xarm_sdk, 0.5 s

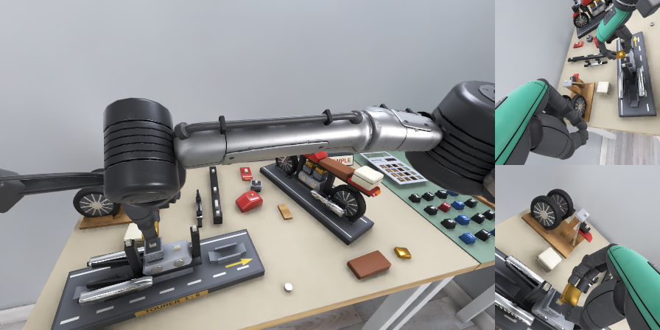R 482 50 143, 3 1 -100, 98 18 3, 23, tips 15 25 125, 24 64 125, 7 62 125, -10 43 56, -22 42 51. L 469 300 294, -1 0 -100, -57 82 0, 0, tips 15 -39 123, 18 -50 125, 6 -44 68, -10 -41 61, -22 -41 55. Base. Camera 219 -24 422, 80 -24 -54, -24 -97 7
right.set_servo_cartesian([482.4, 49.6, 143.1, 178.3, -0.5, 100.2])
right.set_gripper_position(202)
right.move_thumb(15.2, 25.3, 124.6)
right.move_index(23.6, 63.9, 124.9)
right.move_middle(6.6, 62.3, 125.3)
right.move_ring(-10.0, 42.7, 56.0)
right.move_little(-21.8, 41.5, 51.0)
left.set_servo_cartesian([469.3, 299.8, 293.6, 179.9, -0.3, -145.0])
left.set_gripper_position(0)
left.move_thumb(14.6, -38.9, 123.4)
left.move_index(17.5, -50.4, 125.3)
left.move_middle(6.5, -44.3, 67.9)
left.move_ring(-9.6, -41.1, 61.0)
left.move_little(-21.5, -40.6, 55.2)
base.move(0.0, 0.0, 0.0)

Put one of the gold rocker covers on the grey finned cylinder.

right.set_servo_cartesian([477.2, 50.7, 138.8, 178.6, -0.7, 101.5])
right.set_gripper_position(70)
right.move_thumb(16.9, 44.8, 118.9)
right.move_index(22.6, 57.0, 122.3)
right.move_middle(6.0, 51.9, 121.0)
right.move_ring(-10.1, 42.9, 55.9)
right.move_little(-21.4, 41.5, 50.9)
left.set_servo_cartesian([469.2, 299.8, 293.4, 179.8, -0.3, -145.0])
left.move_thumb(14.6, -41.1, 122.7)
left.move_index(17.9, -47.0, 124.1)
left.move_ring(-9.6, -41.3, 61.0)
left.move_little(-21.3, -40.6, 55.2)
base.move(-0.1, 0.0, 0.0)
